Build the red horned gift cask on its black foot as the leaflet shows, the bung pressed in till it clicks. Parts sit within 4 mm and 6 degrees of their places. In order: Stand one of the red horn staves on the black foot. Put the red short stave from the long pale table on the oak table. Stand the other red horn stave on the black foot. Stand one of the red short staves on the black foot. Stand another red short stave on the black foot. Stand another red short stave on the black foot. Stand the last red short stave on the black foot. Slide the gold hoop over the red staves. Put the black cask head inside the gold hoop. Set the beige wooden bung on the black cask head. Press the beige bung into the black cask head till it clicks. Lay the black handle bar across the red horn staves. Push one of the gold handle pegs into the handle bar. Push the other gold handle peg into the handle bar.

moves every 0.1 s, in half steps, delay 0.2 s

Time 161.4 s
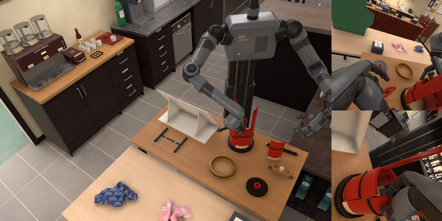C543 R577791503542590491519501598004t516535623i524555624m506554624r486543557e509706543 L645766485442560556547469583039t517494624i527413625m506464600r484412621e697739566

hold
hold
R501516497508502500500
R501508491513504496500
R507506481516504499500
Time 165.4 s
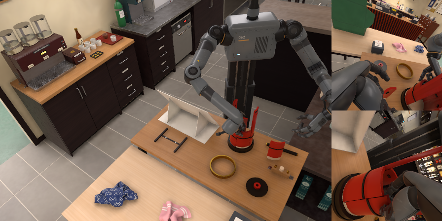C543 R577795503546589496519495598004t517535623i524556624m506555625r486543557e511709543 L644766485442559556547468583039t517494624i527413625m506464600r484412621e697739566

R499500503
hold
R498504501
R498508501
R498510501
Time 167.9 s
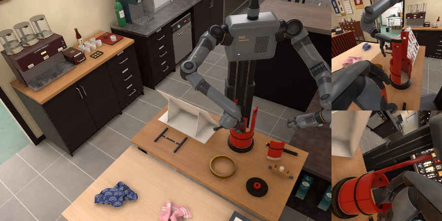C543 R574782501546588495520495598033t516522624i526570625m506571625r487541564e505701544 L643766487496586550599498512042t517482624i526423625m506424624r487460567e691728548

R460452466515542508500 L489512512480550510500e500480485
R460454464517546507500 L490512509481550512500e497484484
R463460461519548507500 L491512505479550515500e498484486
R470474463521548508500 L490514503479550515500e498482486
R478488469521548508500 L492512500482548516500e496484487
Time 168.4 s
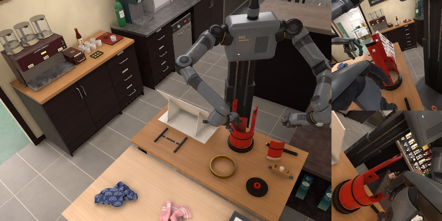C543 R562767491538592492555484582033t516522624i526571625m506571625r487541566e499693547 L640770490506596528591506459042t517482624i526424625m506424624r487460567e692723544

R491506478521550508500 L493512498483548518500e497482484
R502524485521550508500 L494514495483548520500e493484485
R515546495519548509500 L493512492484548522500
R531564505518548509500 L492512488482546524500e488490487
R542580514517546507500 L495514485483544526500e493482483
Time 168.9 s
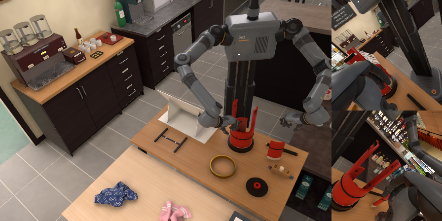C543 R557766484528596497587476543033t516522624i526571625m506571625r487541566e498692548 L638774489498600509561508421042t517482624i526424625m506424624r487460567e691718540

R546586519514544506500 L498514482485544526500
R547584523512540505500e506522500 L498516480485540526500
R543576522508534506500 L496518480487536525500
R533568519508530504500 L495522483488530523500
R526558517505526503500 L491524486491524518500
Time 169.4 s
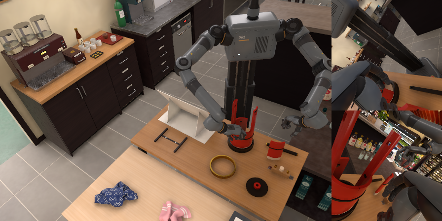C543 R567787487522598503598479498033t516522624i526571625m506571625r487541566e499698549 L635778484475597500521505402042t517482624i526424625m506424624r487460567e687716536

R514534510503516501500 L495516491494514508500
hold
R501500502
hold
hold
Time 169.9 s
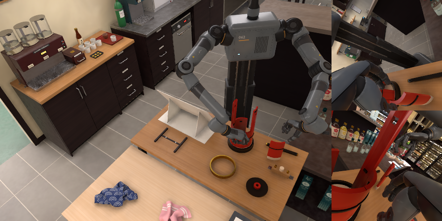C543 R573799490520598504596481478033t516522624i526571625m506571625r487541566e501702548 L634782481463593499503500400042t517482624i526424625m506424624r487460567e682717535

hold
L491536505
L483568507500498500500
L481570506
L484554503
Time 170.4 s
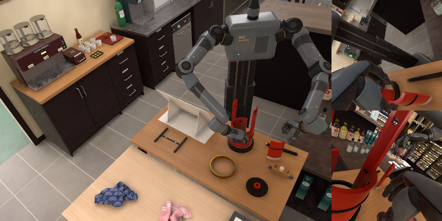C543 R573799490520598504596481479033t516522624i526571625m506571625r487541566e500702548 L633785481463593499503500400042t517482624i526424625m506424625r487460567e681718535

L488542502
L492530500
L496516499
hold
hold
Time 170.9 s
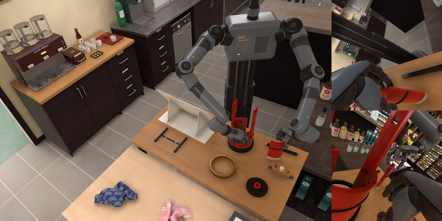C543 R573799490520598504596481479033t516522624i526571625m506571625r487541566e500702548 L629799482463593499504500400042t517482624i526424625m506424625r487460567e671722534

hold
Lt500495500i500505500m500505500
hold
Lt500495500i500505500m500505500
Lt500496500i500505500m500505500
Lt500496500i500505500m500505500
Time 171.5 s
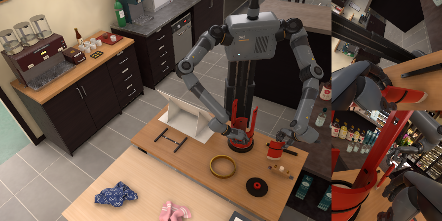C543 R573799490520598504596481479033t516522624i526571625m506571625r487541566e500702548 L629800482463593499504500400036t517479624i526427625m506427625r487460567e671722534

Lt500496500i500505500m500505500
Lt500496500i500505500m500505500
Lt500496500i500505500m500505500
Lt500496500i499505500m500505500
Lt500495500i499505500m500505500
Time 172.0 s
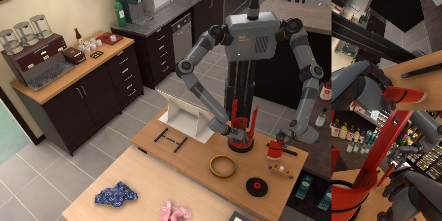C543 R573799490520598504596481479033t516522624i526571625m506571625r487541566e500702548 L629800482463593499504500400023t517473624i525435625m506435625r487460567e671722534

Lt500495500i499506500m500505500
Lt500495500i499506500m500505500
Lt500495500i499506500m500505500
Lt500499500i500502500m500501500
Lt501487496i499506497m500505497r500500498
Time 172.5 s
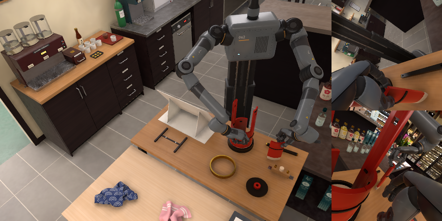C543 R573799490520598504596481479033t516522624i526571625m506571625r487541566e500702548 L629800482463593499504500400009t517467624i524442625m506442625r487460567e671722534

Lt503475490i499512494m500510494r500500497
Lt504467485i499516493m500514492r500500497
Lt504469486i499516493r500500497
Li499518493m500515493r500500497
Lm500515492r500500497
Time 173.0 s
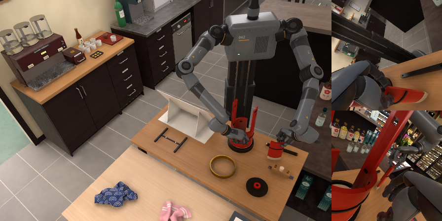C543 R573799490520598504596481479033t516522624i526571625m506571625r487541566e500702548 L629800482463593499504500400005t517465623i524444625m506444624r487460565e671722534

Lr500500497
hold
Lt505469486r500499497
hold
L500496500
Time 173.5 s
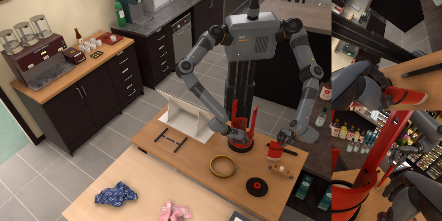C543 R573799490520598504596481479033t516522624i526571625m506571625r487541566e500702548 L629800482463593499504500400004t516465623i524444625m506444624r487460560e671722534

L500478500r500499498
L500460500
L499454498505490494500
L497458497509480489500
L493464498510470484500e515488495
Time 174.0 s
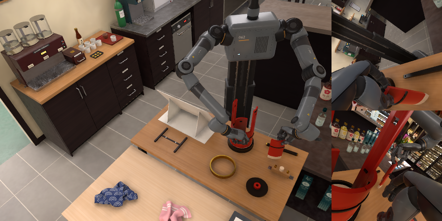C543 R573799490520598504596481479033t516522624i526571625m506571625r487541566e500702548 L629794482464593499505500400004t516465623i524444625m506444624r487458557e674721535

L492472500510464480500
L494476506510458478500
L495480512507456477500
L496484520505454477500
L494488527502454480500
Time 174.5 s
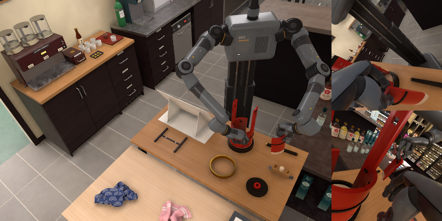C543 R573799490520598504596481479033t516522624i526571625m506571625r487541566e500702548 L628786482482598498538505408004t516465623i524444625m506444624r486458556e679719535

L494488533499452484500
L492488540497452484500
L490488549494452487500
L488490554491450492500e563506554
L487488559491450497500
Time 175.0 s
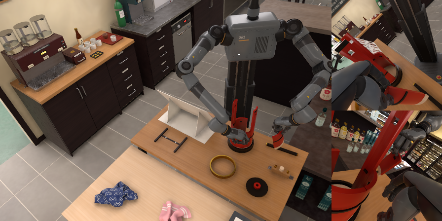C543 R573799490520598504596481479033t516522624i526571625m506571625r487541566e500702548 L627783490502600494574494433004t516465623i524444625m506444624r486458556e692722543

L486488563489450499500
L482488564488450502500
L479488561487452506500
L477490560487452511500
L474492558488452514500
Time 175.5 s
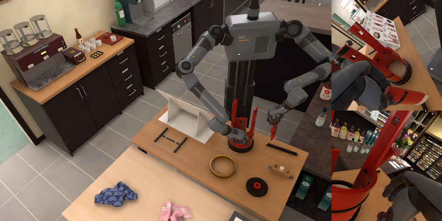C543 R573799490520598504596481479033t516522624i526571625m506571625r487541566e500702548 L623779506510598485596487477004t516465623i524444625m506444624r487458556e708724560

L473496555488452516500
L474500550488454516500
L471504543489454518500
L470510537490454520500
L469516529491456519500
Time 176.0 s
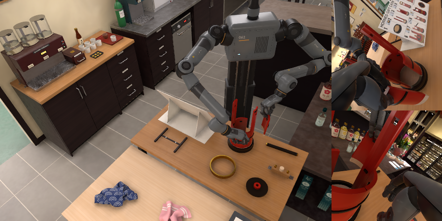C543 R573799490520598504596481479033t516522624i526571625m506571625r487541566e500702548 L616778521504597478597501523004t516465623i524444625m506444624r487458556e712733582

L469522520493460519500e432550605
L470530511497468516500
L471536507497478509500
L482524502497490505500
L494508500
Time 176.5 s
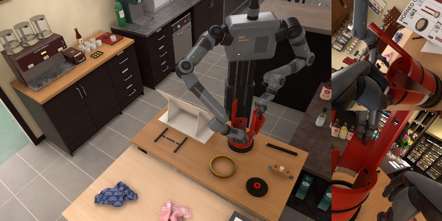C543 R573799490520598504596481479033t516522624i526571625m506571625r487541566e500702548 L608783527497596473582518554004t516465623i524444625m506444624r486458556e697746609

hold
hold
L496510499500504500500
L491518497498506501500
L492518496
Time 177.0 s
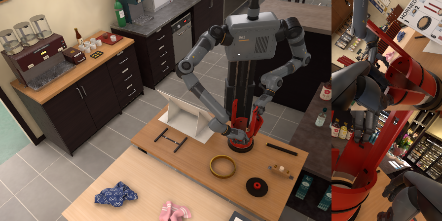C543 R573799490520598504596481479033t516522624i526571625m506571625r487541566e500702548 L606786527495596472580520557004t516465623i524444625m506444624r487458556e693748613

L497516499
L500518500
L502518499501502502500
L506510492501512502500
L510504486499520498500t506469486i499518492m500514493r500499500
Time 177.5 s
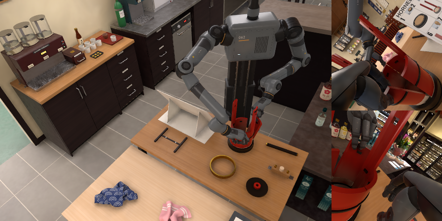C543 R573799490520598504596481479033t516522624i526571625m506571625r487541566e500702548 L604791527495596471581521555004t516465623i524444625m506444624r486458556e693748612

L498504494495514491500
L483506507491504484500
L472506517490498482500
L470504518492496480500
L472504511494496481500
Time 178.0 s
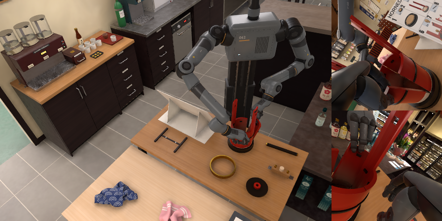C543 R573799490520598504596481479033t516522624i526571625m506571625r487541566e500702548 L603793526499595468587517546004t517465624i524444625m506444625r486457556e695748607

L474504504497498484500
L480504498500498485500
L484502497503498489500
L489504497505496494500
L494506500
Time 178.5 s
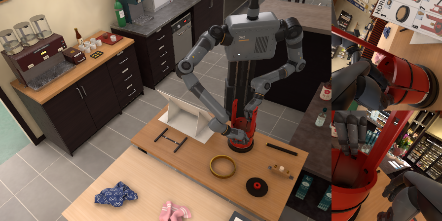C543 R573799490520598504596481479033t516522624i526571625m506571625r487541566e500702548 L597794528514593465588505548004t517465624i524444625m506444625r486457556e684753607

L498506501500498500500
L501502502500498500500
hold
hold
L496508501499502498500
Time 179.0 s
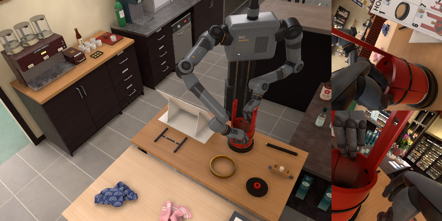C543 R573799490520598504596481479033t516522624i526571625m506571625r487541566e500702548 L596796528517593467587502550004t517465624i524444625m506444625r486457556e681754606

L494514502499504496500
L496510501
hold
hold
R481504485489496504500t501498500i500503500m500503500 Lt503476490i499514494m500510495
